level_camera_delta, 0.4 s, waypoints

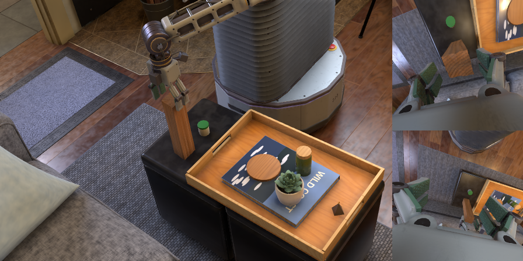R -188 851 1468, 0 100 0, 76 0 -64, 112. L -227 1051 1191, 0 100 0, 77 0 -64, 86. Camera 1704, -10 71 70, 99 14 0

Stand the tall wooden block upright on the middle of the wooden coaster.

R500500500500500500500 L501532500500500500500
